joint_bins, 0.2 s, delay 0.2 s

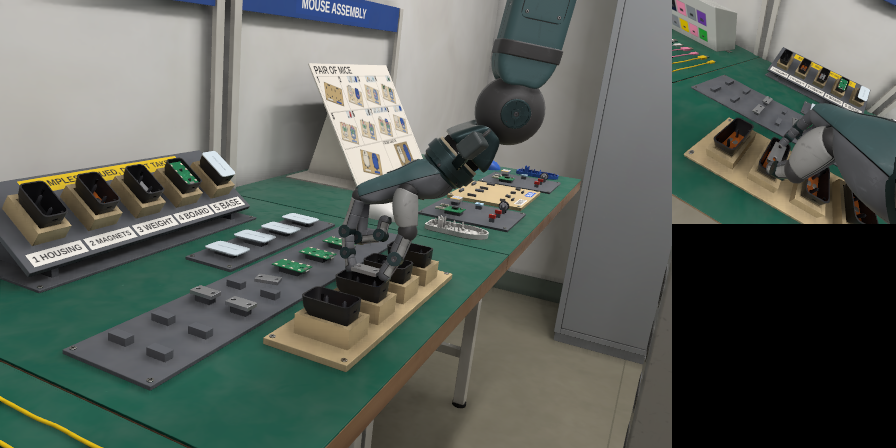R joints 66 50 123 -35 30, 292 -448 66, 34 -1 -94, 0 -100 1, 16, tips 15 26 125, 15 68 125, 6 45 64. Torso joints 730. Base. Camera 926 -169 310, -85 -44 -28, -48 88 8

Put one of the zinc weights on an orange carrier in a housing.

128 128 128 128 128 63 128 123 128 128 132 128 128 128 129 128 128 128 128
